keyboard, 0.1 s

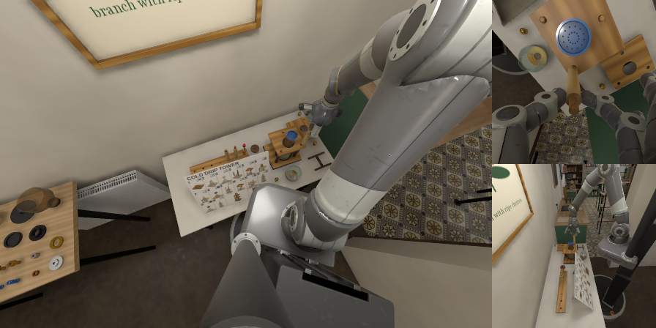R 310 670 436, 0 100 0, 25 0 97, 16, tips 0 -21 175, 30 95 177, 0 18 177, -30 95 176. Base. Head 17 69. Camera 995, 0 93 36, 100 0 0

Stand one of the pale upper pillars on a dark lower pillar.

> l1 x15
